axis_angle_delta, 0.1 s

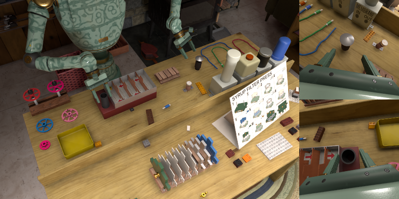R 467 -159 126, 60 7 -80, 14 -99 2, 62. L 377 454 106, 63 25 -73, 37 -93 0, 81. Base. Camera 1328 -372 1185, -54 31 -78, 48 87 1

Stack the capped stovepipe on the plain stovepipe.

right position: 0.0 0.2 1.0; rotation: -0.36 0.75 0.55 0.1
left position: 0.5 0.9 -0.6; rotation: -0.69 0.70 0.19 0.1
